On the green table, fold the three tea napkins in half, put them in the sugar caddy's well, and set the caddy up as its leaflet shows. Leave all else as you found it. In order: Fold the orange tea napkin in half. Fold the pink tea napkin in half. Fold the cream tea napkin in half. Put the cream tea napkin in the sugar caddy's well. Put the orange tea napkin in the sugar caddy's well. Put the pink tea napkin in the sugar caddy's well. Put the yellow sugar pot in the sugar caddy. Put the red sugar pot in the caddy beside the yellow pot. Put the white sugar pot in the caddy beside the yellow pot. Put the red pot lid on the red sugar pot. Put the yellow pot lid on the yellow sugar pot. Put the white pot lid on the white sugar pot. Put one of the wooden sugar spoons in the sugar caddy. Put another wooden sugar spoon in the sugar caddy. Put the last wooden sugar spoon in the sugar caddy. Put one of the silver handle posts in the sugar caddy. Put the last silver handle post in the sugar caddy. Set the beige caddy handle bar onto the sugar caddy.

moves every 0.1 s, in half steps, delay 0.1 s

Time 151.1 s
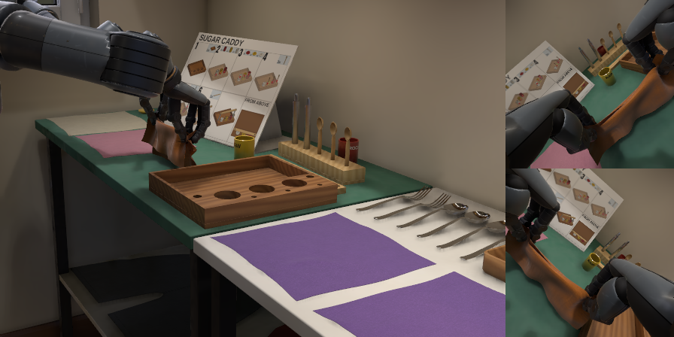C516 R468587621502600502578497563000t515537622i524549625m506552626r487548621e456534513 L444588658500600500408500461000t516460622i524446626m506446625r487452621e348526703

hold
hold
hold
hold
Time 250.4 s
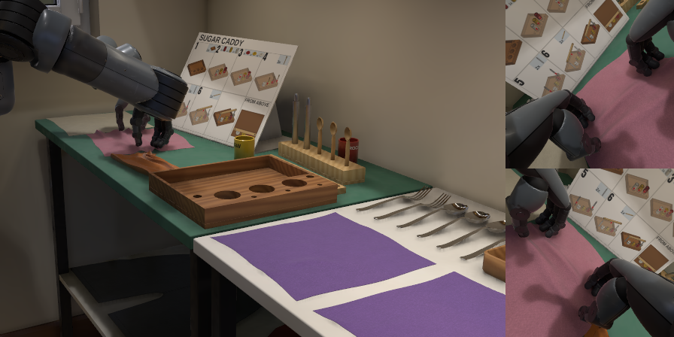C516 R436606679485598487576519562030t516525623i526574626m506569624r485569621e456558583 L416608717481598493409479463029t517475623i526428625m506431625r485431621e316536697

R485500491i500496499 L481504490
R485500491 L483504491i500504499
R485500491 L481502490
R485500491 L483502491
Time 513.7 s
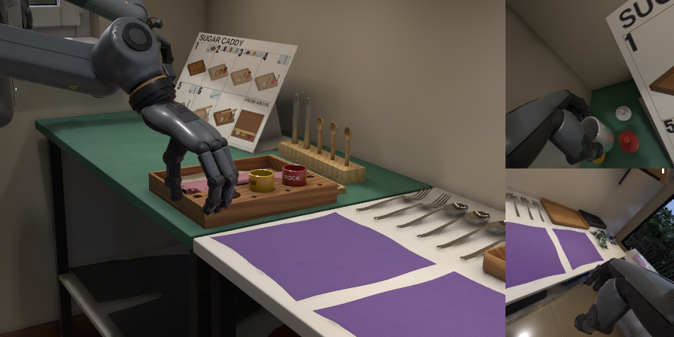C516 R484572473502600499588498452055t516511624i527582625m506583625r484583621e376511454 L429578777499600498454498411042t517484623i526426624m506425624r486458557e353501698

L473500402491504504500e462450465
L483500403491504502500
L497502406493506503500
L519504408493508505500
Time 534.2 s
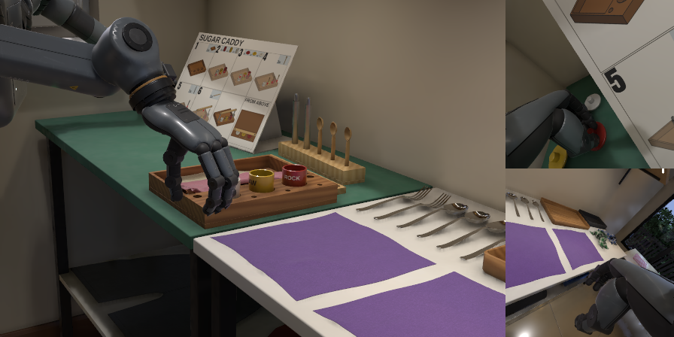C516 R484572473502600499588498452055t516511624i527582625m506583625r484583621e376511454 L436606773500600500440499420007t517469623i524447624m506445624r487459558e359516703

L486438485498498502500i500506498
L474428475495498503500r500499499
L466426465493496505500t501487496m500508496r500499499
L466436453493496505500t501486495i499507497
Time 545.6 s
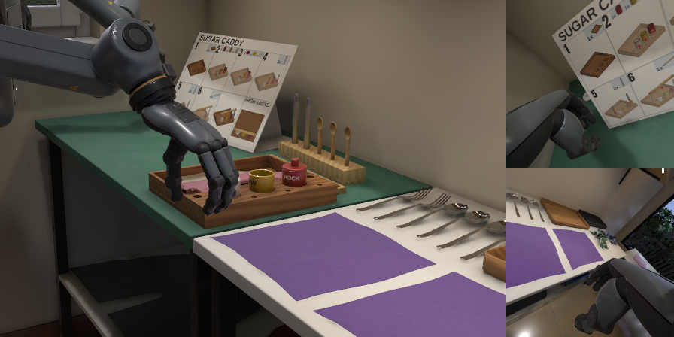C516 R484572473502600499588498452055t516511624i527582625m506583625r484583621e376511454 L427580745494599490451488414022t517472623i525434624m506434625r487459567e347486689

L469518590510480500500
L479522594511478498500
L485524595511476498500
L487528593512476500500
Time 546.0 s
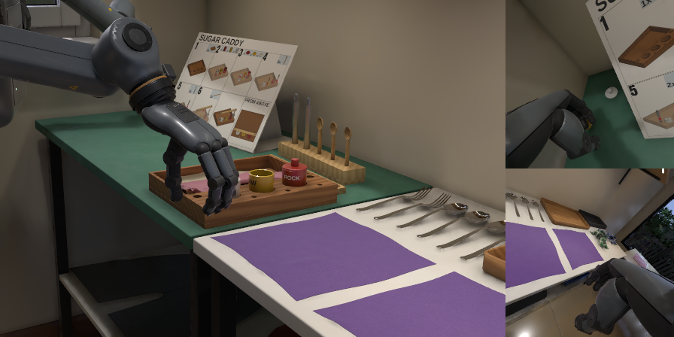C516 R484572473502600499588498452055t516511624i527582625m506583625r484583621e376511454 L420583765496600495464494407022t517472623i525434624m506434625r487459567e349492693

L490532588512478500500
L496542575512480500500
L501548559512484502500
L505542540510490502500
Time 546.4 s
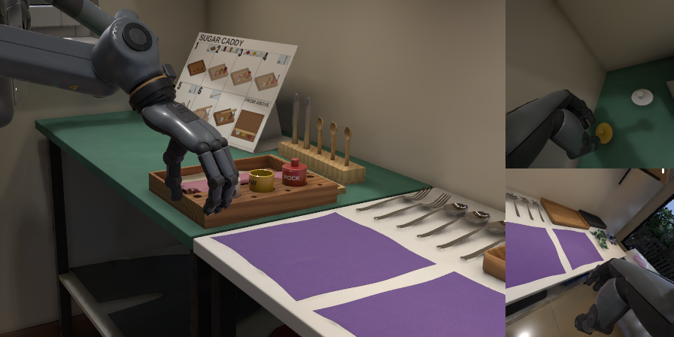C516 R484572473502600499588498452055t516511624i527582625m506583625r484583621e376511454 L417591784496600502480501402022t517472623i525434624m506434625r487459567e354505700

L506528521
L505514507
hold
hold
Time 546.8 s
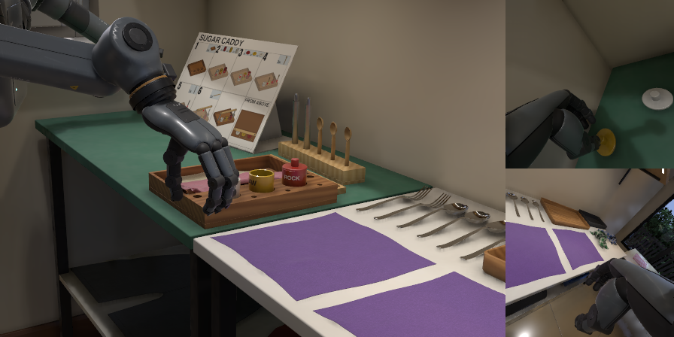C516 R484572473502600499588498452055t516511624i527582625m506583625r484583621e376511454 L418597790495600506484505401022t517472623i525434624m506434625r487459567e357514703

hold
L500506500
L500514500502500500500
L500524498
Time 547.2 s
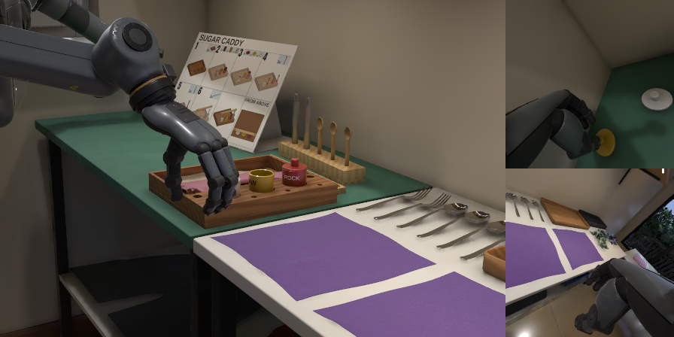C516 R484572473502600499588498452055t516511624i527582625m506583625r484583621e376511454 L418598790495600506484505401022t517472623i525434624m506434625r487459567e357514703

L500532498
L500528498500500498500
L500520500
hold
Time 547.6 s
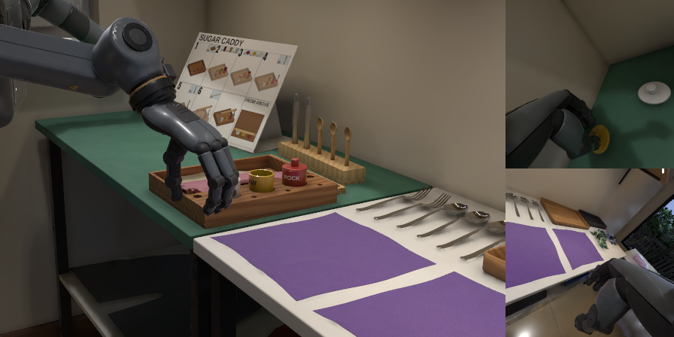C516 R484572473502600499588498452055t516511624i527582625m506583625r484583621e376511454 L418604789496600507484506402022t517472623i525434624m506434625r487459567e358518703

L498502498
hold
L500500500
hold
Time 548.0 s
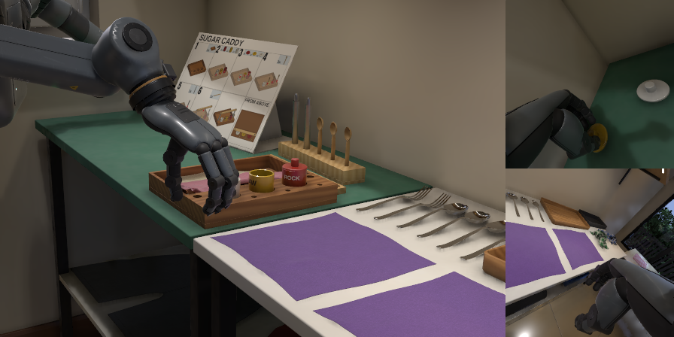C516 R484572473502600499588498452055t516511624i527582625m506583625r484583621e376511454 L418605789496600507484506402022t517472623i525434624m506434625r487459567e358518703

hold
L500502500
L500504500
L500508500
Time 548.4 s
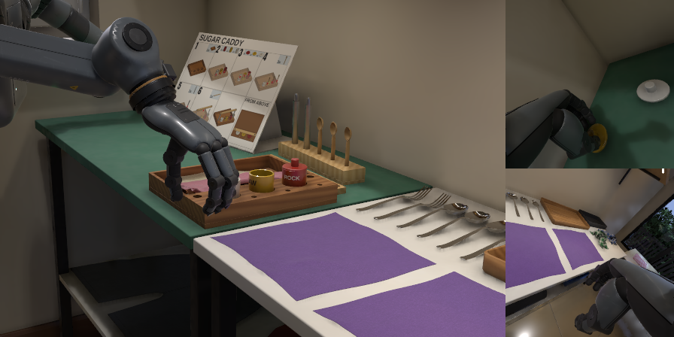C516 R484572473502600499588498452055t516511624i527582625m506583625r484583621e376511454 L418605789496600507484506402022t517472623i525434624m506434625r487459567e358518703

L500508500500498500500
L500508500
L500506500
L500500500
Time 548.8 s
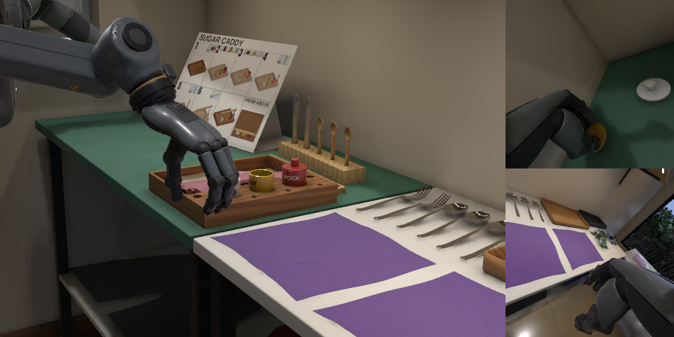C516 R484572473502600499588498452055t516511624i527582625m506583625r484583621e376511454 L418606789496600507485507401022t517472623i525434624m506434625r487459567e358520703

hold
hold
hold
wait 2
Lt500497500i500503500m500505500
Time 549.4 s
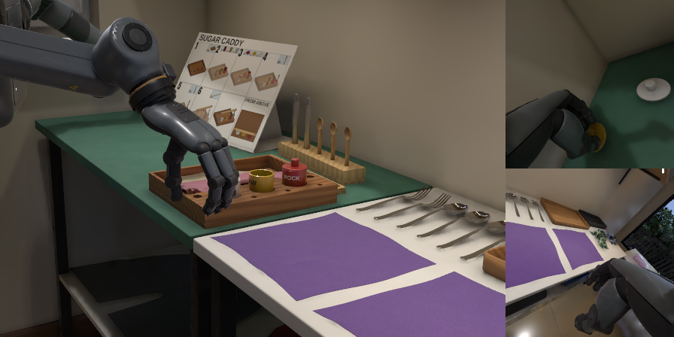C516 R484572473502600499588498452055t516511624i527582625m506583625r484583621e376511454 L418606789496600507485506401022t517472623i525434624m506434625r487459567e358520703

Lt500496500i500504500
Li500504500m500505500
Lt500497500i500504500m500505500
Lt500497500i500504500m500505500
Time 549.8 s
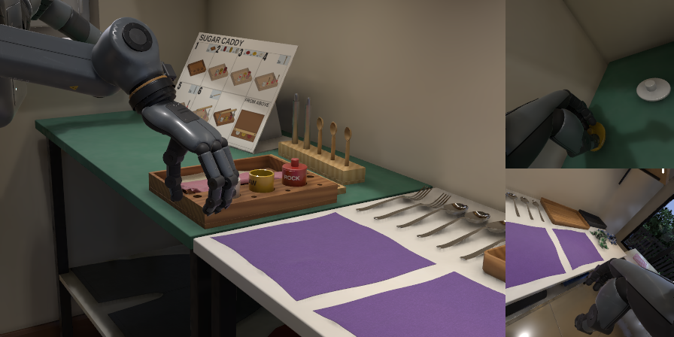C516 R484572473502600499588498452055t516511624i527582625m506583625r484583621e376511454 L418606789496600507485506401014t517469623i525438624m506439625r487459567e358520703

Lt500497500i500504500m500506500
Lt500501500i500504500m500500499
Li500505500
Li500505500
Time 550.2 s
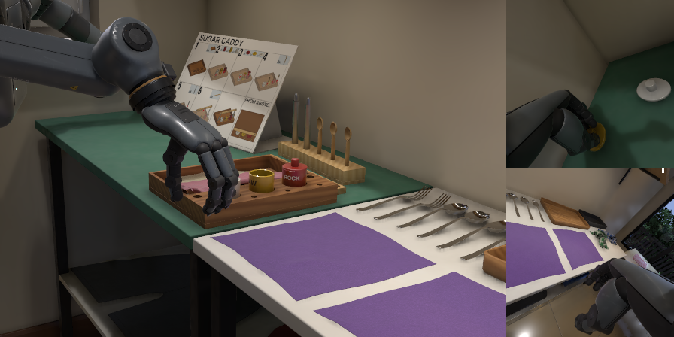C516 R484572473502600499588498452055t516511624i527582625m506583625r484583621e376511454 L418606789496600507485506401011t517469624i524443625m506441625r487459567e358520703

Li500505500
Lt500495499i500501499m500503499
Lt501489497i500503498m500505498r500500497
Lt501489497m500505498
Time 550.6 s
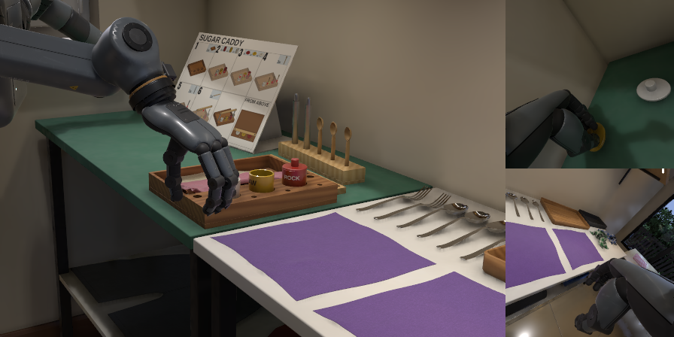C516 R484572473502600499588498452055t516511624i527582625m506583625r484583621e376511454 L418606789496600507485506401008t517468623i524447624m506441624r487459566e358520703

Li500503499m500506498r500500497
Lr500500497
Lt500491498i500503499r500500497
Lm500507498r500500497
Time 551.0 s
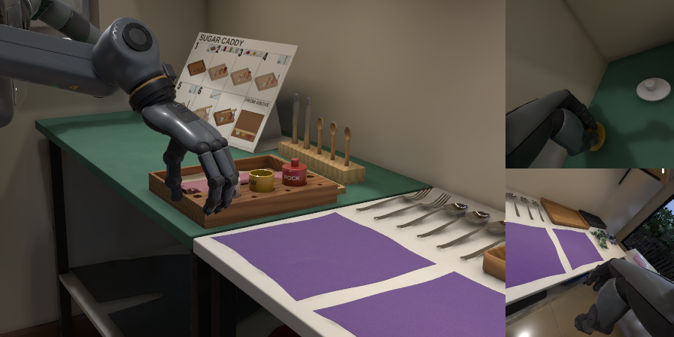C516 R484572473502600499588498452055t516511624i527582625m506583625r484583621e376511454 L418606789496600507485506401005t517466623i524448624m506441624r487459562e358520703

Lt500490497i500503499m500507497r500500497
Lt501489497i500504499m500508497
Lr500499497
Lt501488497
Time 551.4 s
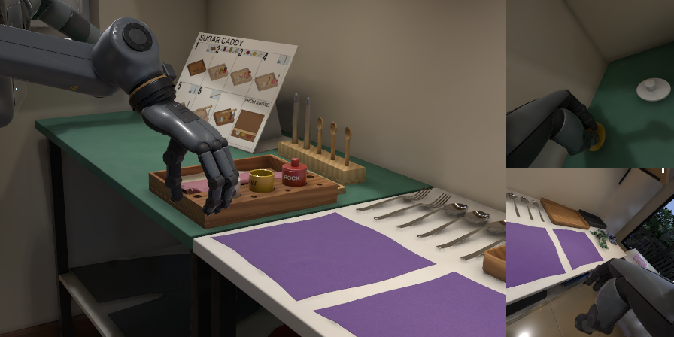C516 R484572473502600499588498452055t516511624i527582625m506583625r484583621e376511454 L418606789496600507485506401005t517466623i524448624m506442625r487459559e358520703

L500494500t500488496m500509496
L500484500i500504498r500499499
L499466496500502500500t500487496
L499442484498504502500
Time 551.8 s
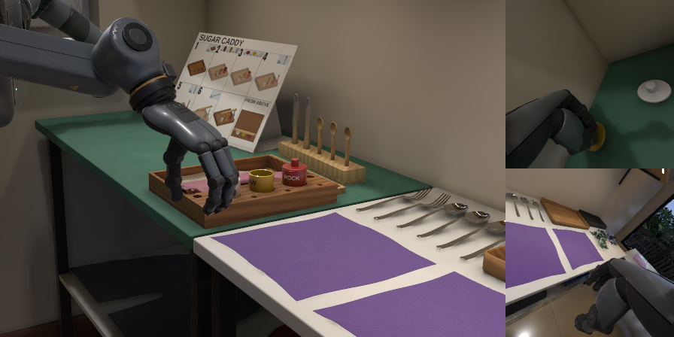C516 R484572473502600499588498452055t516511624i527582625m506583625r484583621e376511454 L418604789496600507485506401004t517466623i524449624m506441625r487458557e358519703

L498428469494506501500
L496426455492510501500t501486495m500510495
L497436440490516500500
L501450429488518500500
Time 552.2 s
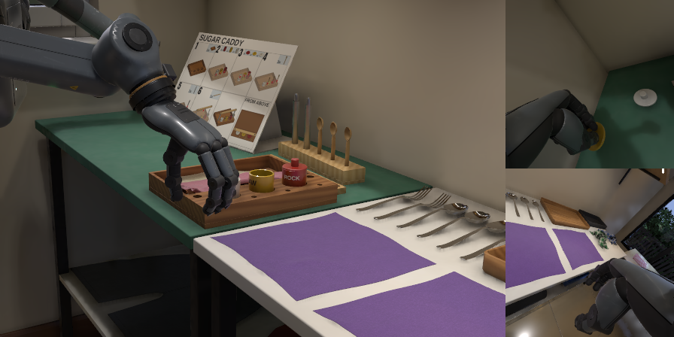C516 R484572473502600499588498452055t516511624i527582625m506583625r484583621e376511454 L418590782496600503478502402004t517465623i524449623m506441625r486458556e354506700

L507462420488518500500
L512472415490520500500
L516478411490522500500
L519482410489522502500
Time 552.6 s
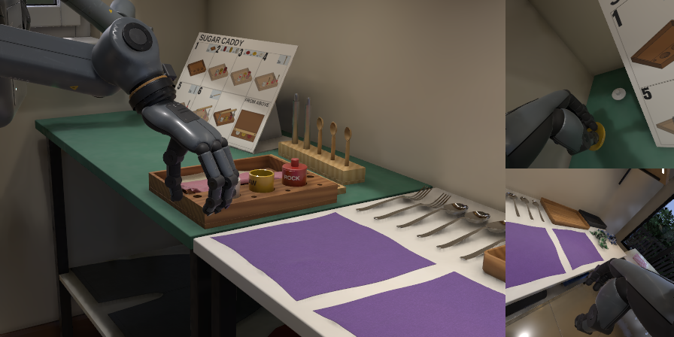C516 R484572473502600499588498452055t516511624i527582625m506583625r484583621e376511454 L419582764496600497465495407004t517465623i524449623m506441625r486458556e350491693

L524484411492520501500
L532488414492518501500
L542492416491518502500
L547494419493516505500
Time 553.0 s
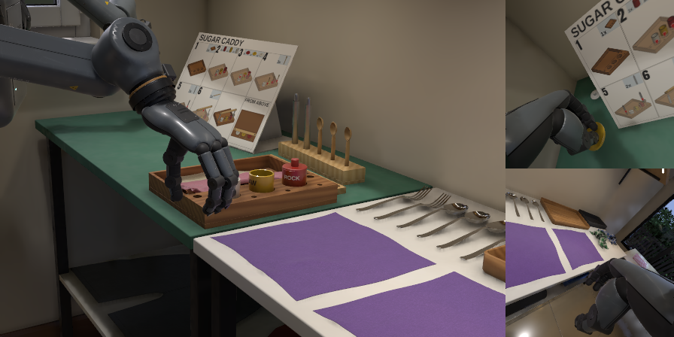C516 R484572473502600499588498452055t516511624i527582625m506583625r484583621e376511454 L424579747495600492453491412004t517465623i524449623m506441625r486458556e347484687

L549496420495516505500
L549496420495516503500i500502500m500511495
L549494420495516503500
L549494422493516503500
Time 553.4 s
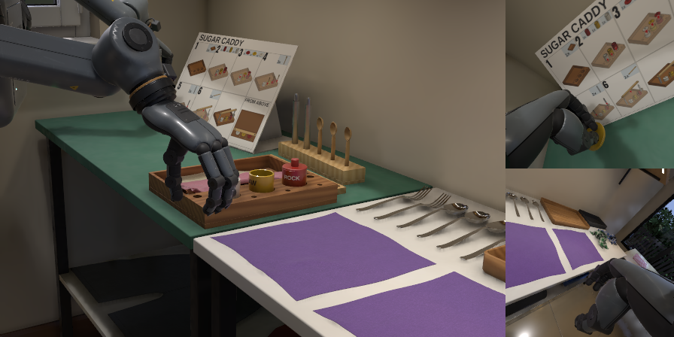C516 R484572473502600499588498452055t516511624i527582625m506583625r484583621e376511454 L436577727490599489442485420004t517465623i524449624m506441625r486458556e348485688

L549496422496516501500
L549498420498518502500
L551498420498520502500
L551498422498520500500
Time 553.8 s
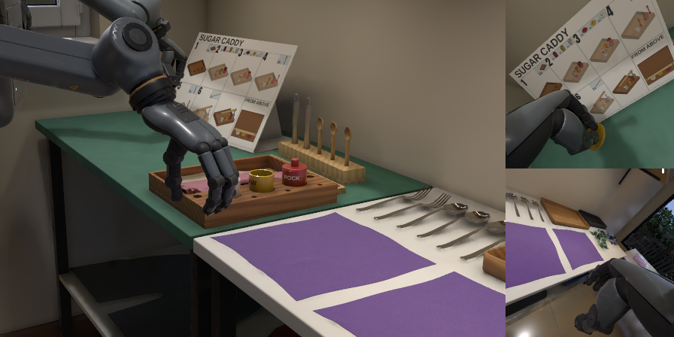C516 R484572473502600499588498452055t516511624i527582625m506583625r484583621e376511454 L447577710487598488432482429004t517465623i524449624m506441625r486458556e350490692

L551500422498520500500
L551500420498522500500
L551500420500522500500
L551500422500520500500
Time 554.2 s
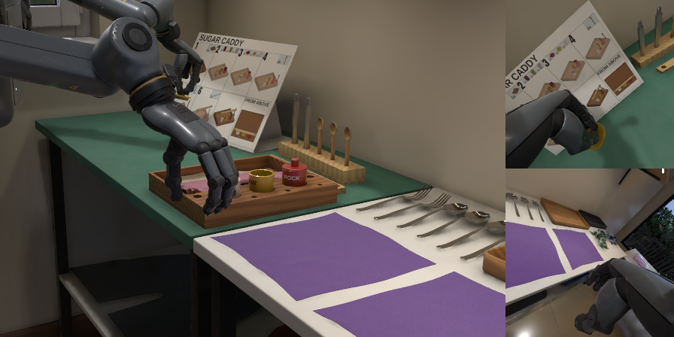C516 R484572473502600499588498452055t516511624i527582625m506583625r484583621e376511454 L458577693485598489422481441004t517465623i524449624m506441625r486458556e356503700

L551500420498520500500e558580519
L551500420500522500500e568570508
L549500420500522498500
L549500420500522498500
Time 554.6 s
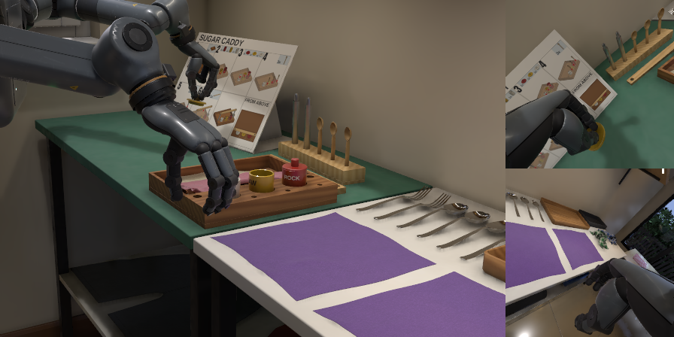C516 R484572473502600499588498452055t516511624i527582625m506583625r484583621e376512454 L469577675483598492413481454004t517465623i524449624m506441625r486458556e369521704

L547500419500520498500
L541500418500520498500
L536500415499522496500
L532500412499522496500t500487496m500512494
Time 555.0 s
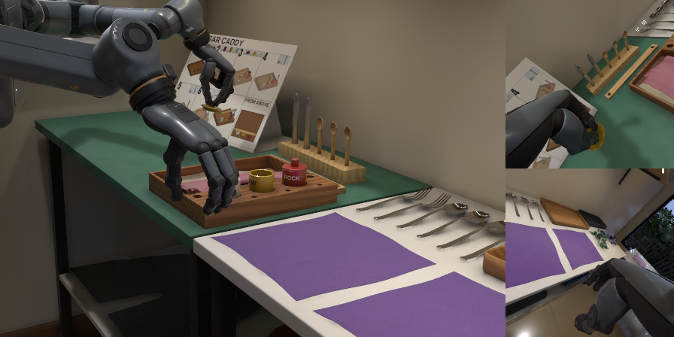C516 R484572473502600499588498452055t516511624i527582625m506583625r484583621e376512454 L479577658484598495407483468004t517465623i524449624m506441625r486458556e384532701

L529500410501522494500
L527500409501522494500
L526500411499522494500e554518469
L528500412499522494500e555514465
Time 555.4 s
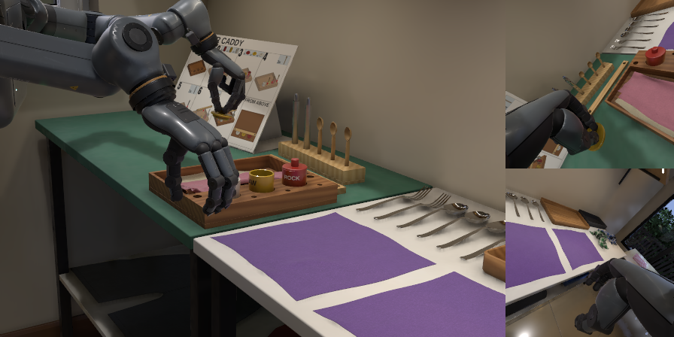C516 R484572473502600499588498452055t516511624i527582625m506583625r484583621e376512454 L486577638487599497402486484004t517465623i524449624m506442625r486458556e398539696

L529500410499522494500e556514461
L528500412499520494500e554512459
L528500412499522494500
L529500410501522494500
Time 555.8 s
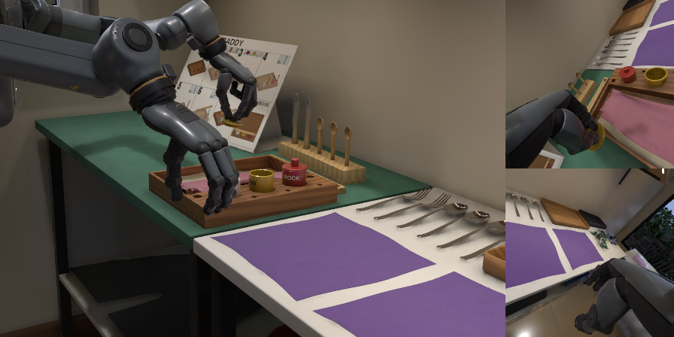C516 R484572473502600499588498452055t516511624i527582625m506583625r484583621e376511454 L492577619490600499400490500004t517465623i524449624m506442625r486458556e410542687

L527500409501520494500
L526500411499520492500
L524504413499520492500
L523508411500518490500
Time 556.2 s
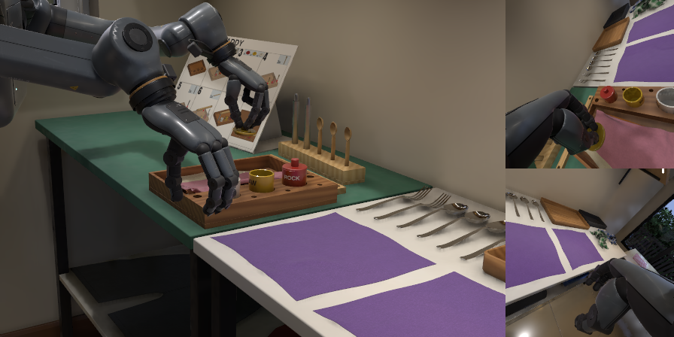C516 R484572473502600499588498452055t516511624i527582625m506583625r484583621e376511454 L498577599495600501401495516004t517465623i524449624m506442625r486458556e421544676

L521512410500516490500e537502444
L519516410502514488500
L516518413502512488500
L514524421500510490500
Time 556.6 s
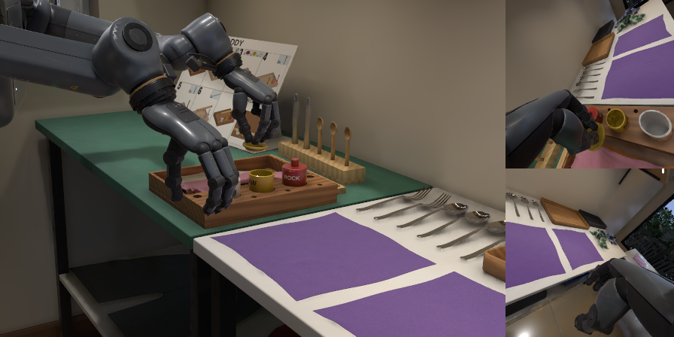C516 R484572473502600499588498452055t516511624i527582625m506583625r484583621e376511454 L503580580503600503404502527004t517465623i524449624m506442625r486458556e429544664

L511526441499508492500
L505528470
L501524492498502498500
L500512500
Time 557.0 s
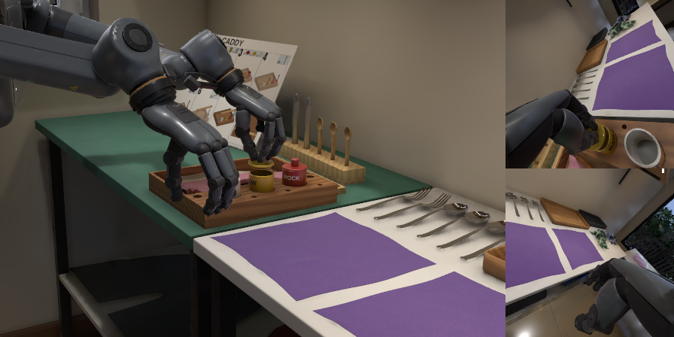C516 R484572473502600499588498452055t516511624i527582625m506583625r484583621e376511454 L505586569507600503405506532004t517465623i524449624m506442625r486458556e432547654

Lt499486495i500501499
hold
hold
hold
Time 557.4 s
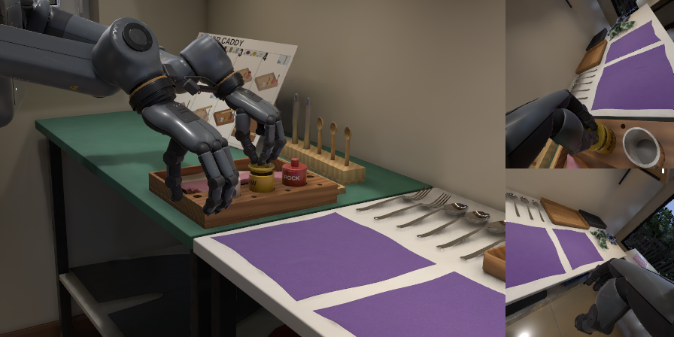C516 R484572473502600499588498452055t516511624i527582625m506583625r484583621e376511454 L505587569507600502406506532004t517465623i524449624m506442625r486458556e432548654

L502500502498500500500
hold
L502504500496500499500
L500506500
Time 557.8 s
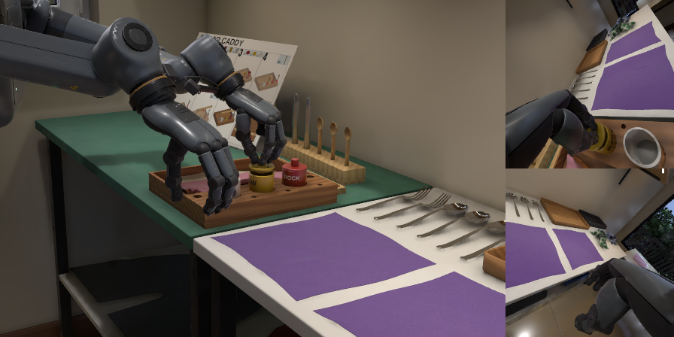C516 R484572473502600499588498452055t516511624i527582625m506583625r484583621e376511454 L506587569508600501406507532004t517465623i524449624m506441625r486458556e432548655

L500510500
L500510500
L500510500
L500508500m500513493
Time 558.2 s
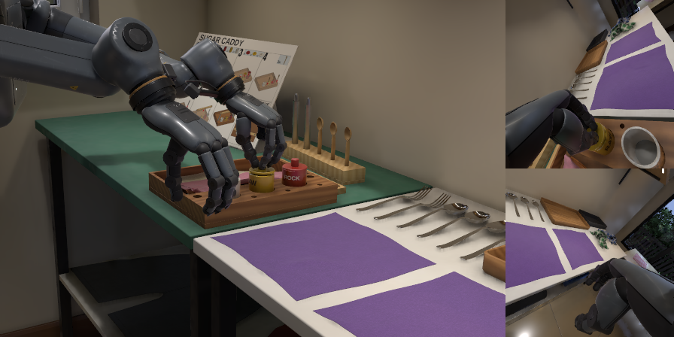C516 R484572473502600499588498452055t516511624i527582625m506583625r484583621e376511454 L506589569508600500406507532004t517465623i524449624m506441625r486458556e431550655

L500506500
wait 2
Lt500492498i500501500m500507497
L500502500t500499500i500501500m500501500
Lt500501500i500499500m500499500
Lt500501500i500498500m500499500
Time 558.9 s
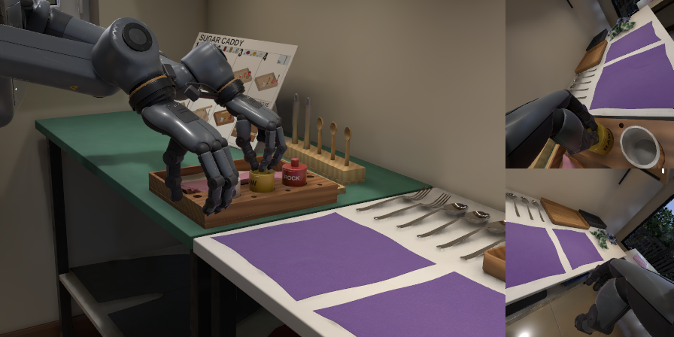C516 R484572473502600499588498452055t516511624i527582625m506583625r484583621e376511454 L506590569508600500406508532006t517467623i524448624m506440625r486458556e431550655

Lt500502500i500497500m500498500
hold
Lt500502500i500498500m500499499
Lt500502500
L500498502t499506500i500496500m500497500r500500501
L500490502t499507500i501492500r500501505
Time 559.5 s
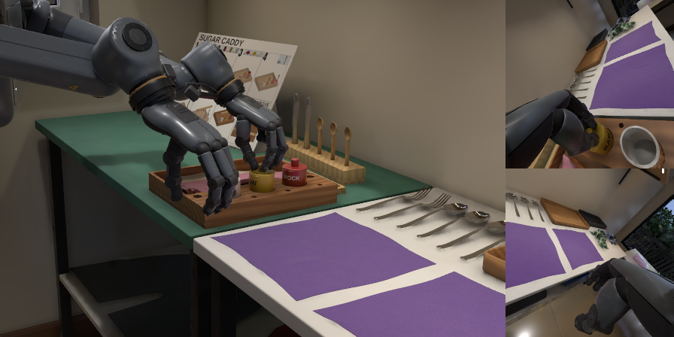C516 R484572473502600499588498452055t516511624i527582625m506583625r484583621e376511454 L506590569508600500406507532009t517467623i524445624m506438624r486458556e431550655

L499476504t500507500i501491500m500497500e502484509
L496462513500498500500t500501500i501493501m500498500r500501505
L492458531500494502500i500496501m500498500r500501505
L489464551499492506500r500501505
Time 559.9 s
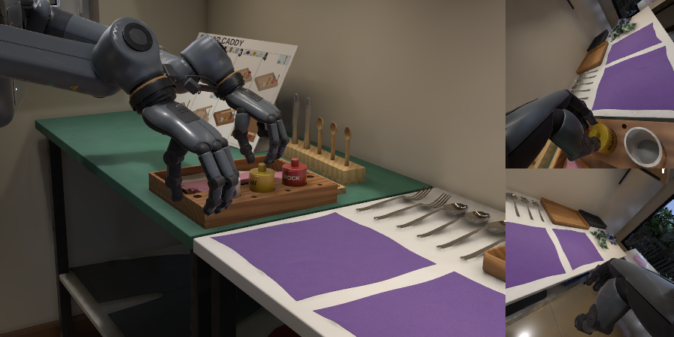C516 R484572473502600499588498452055t516511624i527582625m506583625r484583621e376511454 L505586570508600500405507532023t516474623i525436624m506435624r487459562e431548656

L485476568501490508500i500499500
L483484580500490510500
L483488582500488510500e474486554
L481490584502488511500
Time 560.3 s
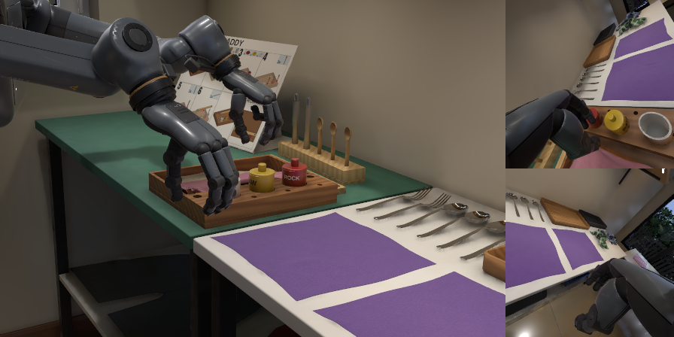C516 R484572473502600499588498452055t516511624i527582625m506583625r484583621e376511454 L502580584503600500403503525023t516473623i525434624m506434624r487460566e427546666

L481488584502486511500
L481492584500484510500
L479496584501484508500
L479498584501482506500
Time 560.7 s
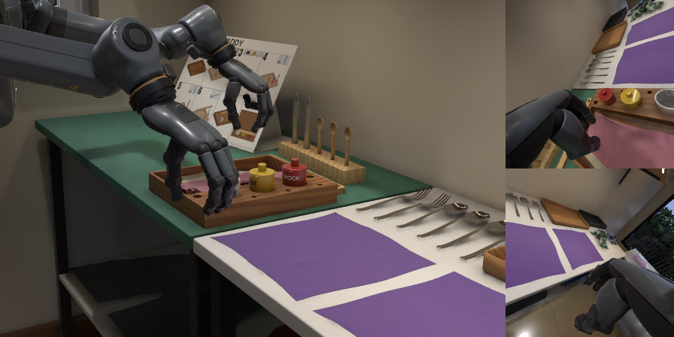C516 R484572473502600499588498452055t516511624i527582625m506583625r484583621e376512454 L498578602495600500401495514023t516473623i525434624m506434624r487460566e420544677

L477500583499480506500
L477504581499478506500e453486544
L477502583499478504500e452482542
L477502583501478504500e450488538
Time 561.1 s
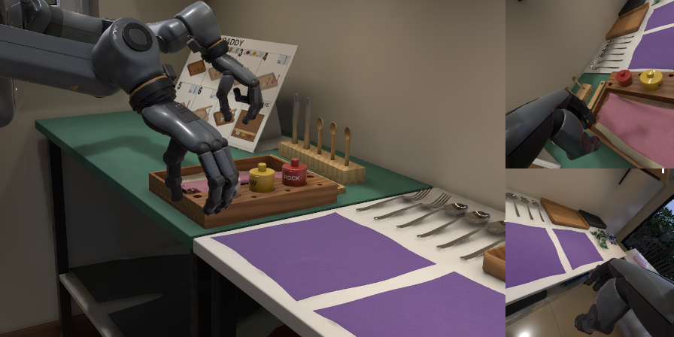C516 R484572473502600499588498452055t516511624i527582625m506583625r484583621e376512454 L493578620491600498400491500023t516473623i525434624m506434624r487460566e410542687

L477502583501478506500
L477502583499478506500
L477502583499480506500
L476502585499480506500
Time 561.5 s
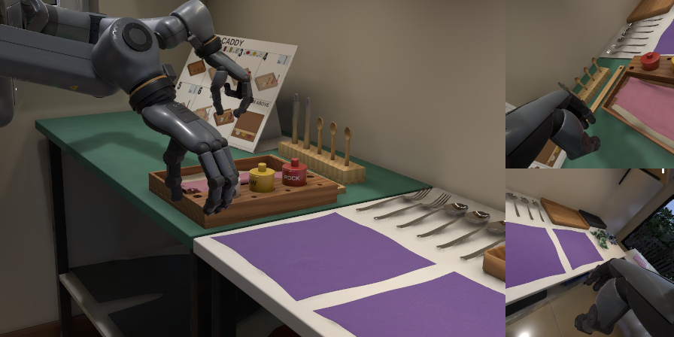C516 R484572473502600499588498452055t516511624i527582625m506583625r484583621e376511454 L487578638488599496402488483023t516473623i525434624m506434624r487460566e399539695

L476502585501478506500
L475502583501478504500
L471502580499480504500e450468519
L467500577499482504500
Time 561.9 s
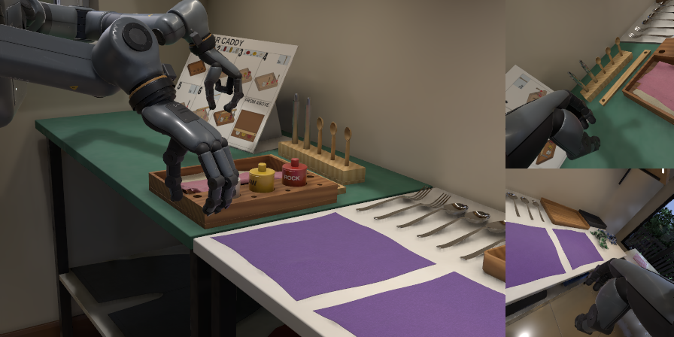C516 R484572473502600499588498452055t516511624i527582625m506583625r484583621e376511454 L482579657485599494407484468023t516473623i525434624m506434624r487460566e388535700

L462500576500482502500
L456502573500484502500
L450500572500484500500
L451500570502484500500
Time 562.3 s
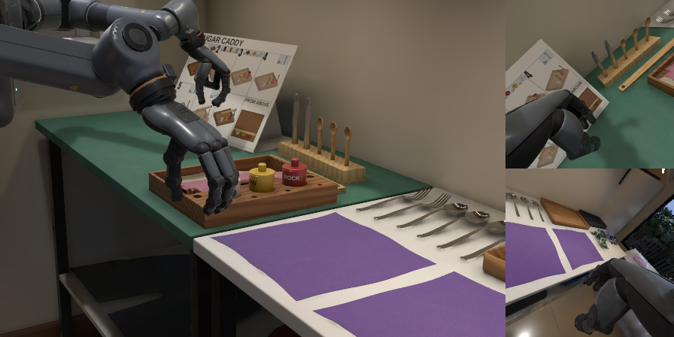C516 R484572473502600499588498452055t516511624i527582625m506583625r484583621e376512454 L474579673484598491412482456023t516473623i525434624m506434624r487460566e375527704

L451500570502484500500
L451500570500486500500
L450500572500486502500
L451500570500484502500
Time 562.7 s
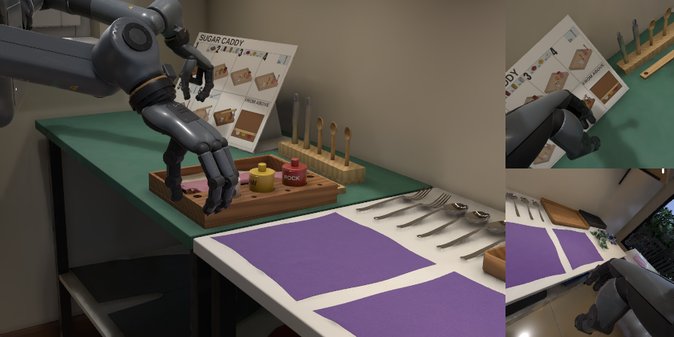C516 R484572473502600499588498452055t516511624i527582625m506583625r484583621e376512454 L463579689486598490418483446023t516473623i525434624m506434624r487460566e361512702

L451500570500484500500
L450500572500484500500
L450500572500486500500
L450502572500486500500
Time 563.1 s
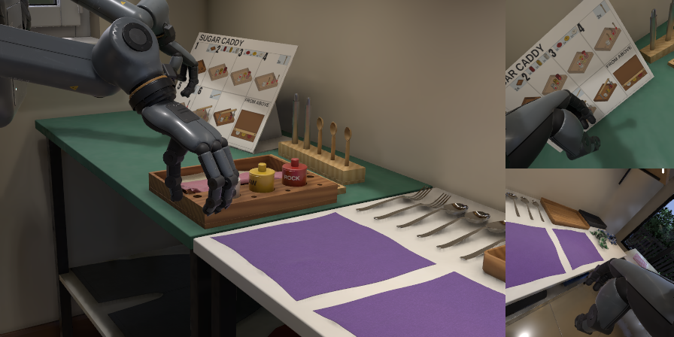C516 R484572473502600499588498452055t516511624i527582625m506583625r484583621e376512454 L453579702487598488424482438023t516473623i525434624m506434624r487460566e353496696

L452502573500488500500
L454502573502492500500
L458502576502496498500
L458502576
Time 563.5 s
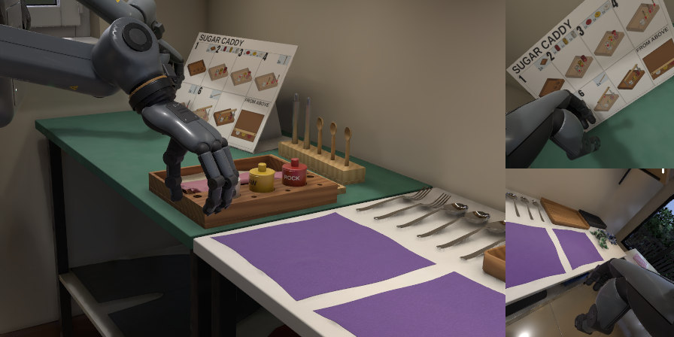C516 R484572473502600499588498452055t516511624i527582625m506583625r484583621e376512454 L441579720488598487430482431023t516473623i525434624m506434624r487460566e350487690

L458502576
L458502576502498498500
L458502576
L460502576502500498500
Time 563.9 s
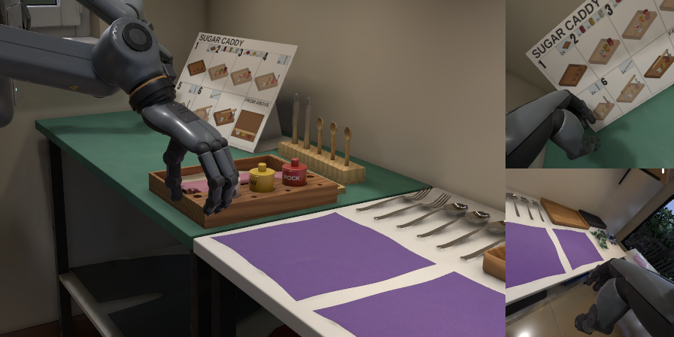C516 R484572473502600499588498452055t516511624i527582625m506583625r484583621e376512454 L432580736490599488431484430023t516473623i525434624m506434624r487460566e349485689

L468504575502502498500
L480508578505504497500
L496514579505508495500
L508518579507512495500
